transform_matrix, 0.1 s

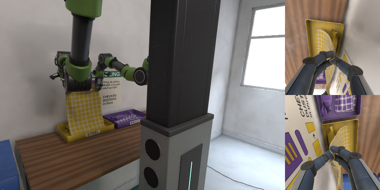R 685 -109 1123, 9 10 -99, -100 5 -9, 0, tips 0 -4 145, 12 3 147, -12 4 148. L 684 96 1122, 8 -18 -98, 100 3 8, 0, tips 0 3 146, 12 -4 147, -12 -4 147. Base. Camera -429 453 1344, 73 -66 -21, -66 -75 4
right matrix: -0.040 -0.995 0.090 0.685 -0.993 0.049 0.103 -0.109 -0.107 -0.086 -0.991 1.123; gripper: 0.000; thumb: 0.000 -0.004 0.145; index: 0.012 0.003 0.147; middle: -0.012 0.004 0.148
left matrix: -0.019 0.996 0.084 0.684 0.984 0.034 -0.176 0.096 -0.178 0.080 -0.981 1.122; gripper: 0.000; thumb: 0.000 0.003 0.146; index: 0.012 -0.004 0.147; middle: -0.012 -0.004 0.147
base: 0.000 0.000 0.000

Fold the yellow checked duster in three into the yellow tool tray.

right matrix: -0.039 -0.995 0.090 0.685 -0.993 0.049 0.103 -0.109 -0.107 -0.085 -0.991 1.115; thumb: 0.000 0.021 0.130; index: 0.012 -0.016 0.136; middle: -0.012 -0.019 0.134
left matrix: -0.019 0.996 0.084 0.683 0.984 0.034 -0.176 0.096 -0.178 0.079 -0.981 1.115; thumb: 0.000 -0.023 0.129; index: 0.012 0.017 0.136; middle: -0.012 0.017 0.136
